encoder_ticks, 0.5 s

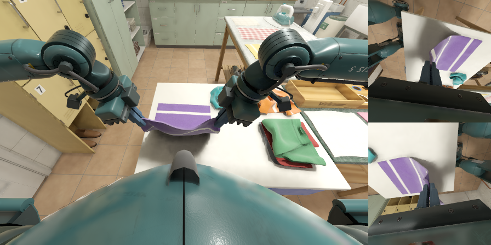R joints 100 50 -92 131 -84 73 -7, 347 -100 1029, 9 29 -95, -100 3 -9, 4. L joints 102 55 -95 131 -82 71 -17, 351 125 1027, 9 -30 -95, 99 -3 10, 3. Torso joints 411. Base. Head 0 52. Camera 105 0 1332, 62 0 -78, 0 -100 0
3190,2616,1000,3541,1091,2874,1963,4,3214,2678,967,3541,1116,2856,1852,3,411,0,0,2048,2047,2635

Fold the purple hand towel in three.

3164,2621,990,3554,1122,2877,1971,0,3188,2679,956,3546,1154,2869,1849,0,411,0,0,2048,2047,2635
